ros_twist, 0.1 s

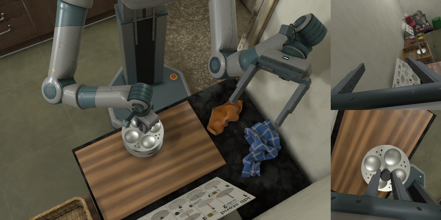R 492 -173 164, 0 0 -100, -88 -47 0, 30. L 706 78 600, 56 -77 -29, -81 -44 -40, 128. Camera 973 -290 1355, -40 17 -90, 31 95 4

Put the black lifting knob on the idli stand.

right_twist: {linear: {x: 0.000, y: 0.000, z: 0.000}, angular: {x: 0.00, y: 0.00, z: -0.41}}
right_gripper: {position: 0.000}
left_twist: {linear: {x: 0.000, y: 0.000, z: 0.000}, angular: {x: 0.00, y: 0.00, z: 0.00}}
left_gripper: {position: 0.128}
